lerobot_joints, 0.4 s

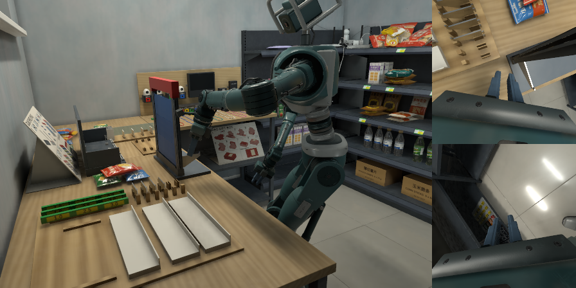R joints 1 47 -73 87 -27 -48 1, 260 -303 557, 52 -15 -84, -85 -15 -50, 17. L joints 72 73 -85 125 -120 71 65, 431 295 924, 38 0 -93, 12 -99 5, 15. Torso joints 412. Base. Camera 76 1333 1274, 23 -93 -28, -97 -23 -4
{"right_j1.pos": 1.0, "right_j2.pos": 47.0, "right_j3.pos": -73.1, "right_j4.pos": 87.5, "right_j5.pos": -26.9, "right_j6.pos": -47.9, "right_j7.pos": 1.1, "right_grip.pos": 16, "left_j1.pos": 72.4, "left_j2.pos": 72.5, "left_j3.pos": -85.0, "left_j4.pos": 124.9, "left_j5.pos": -119.8, "left_j6.pos": 70.7, "left_j7.pos": 64.5, "left_grip.pos": 14, "t1.pos": 411.8, "forward.pos": 0.0, "left.pos": 0.0, "turn_left.pos": 0.0}

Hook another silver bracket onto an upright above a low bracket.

{"right_j1.pos": 1.0, "right_j2.pos": 46.9, "right_j3.pos": -73.1, "right_j4.pos": 87.5, "right_j5.pos": -26.9, "right_j6.pos": -47.9, "right_j7.pos": 1.0, "right_grip.pos": 16, "left_j1.pos": 70.0, "left_j2.pos": 78.6, "left_j3.pos": -84.2, "left_j4.pos": 106.5, "left_j5.pos": -95.7, "left_j6.pos": 54.2, "left_j7.pos": 6.5, "left_grip.pos": 14, "t1.pos": 411.8, "forward.pos": 0.0, "left.pos": 0.1, "turn_left.pos": 0.0}
